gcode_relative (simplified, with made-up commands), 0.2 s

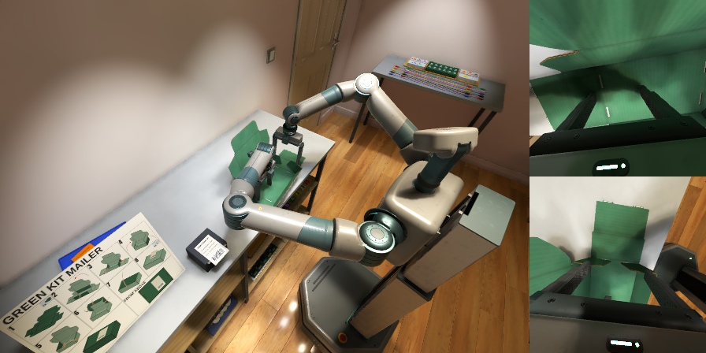R 644 -45 953, 1 0 -100, -97 -25 -1, 128. L 608 152 875, -1 0 -100, 24 -97 0, 103. Base. Camera 53 751 1845, 47 -50 -73, -71 -71 4

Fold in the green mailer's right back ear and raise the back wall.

T1 G91 G1 X-0.4 Y1.2 Z-5.4 A0.1 B0.1 C-0.1 S119.0
T2 G91 G1 X0.0 Y0.0 Z0.0 A0.0 B0.0 C0.0 S103.8
